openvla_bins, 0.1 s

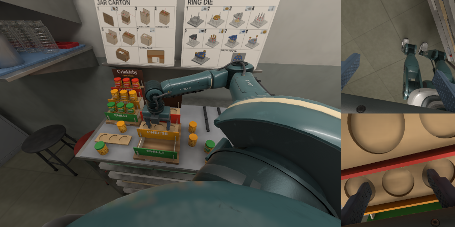R -57 63 552, 1 68 74, 99 8 -9, 84. L -396 179 40, 0 74 68, 73 -46 51, 110. Base. Head -43 42. Camera 553, 0 -74 -68

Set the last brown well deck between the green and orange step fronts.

126 124 124 128 128 128 195 128 128 128 128 128 128 255 128 128 128 128 128
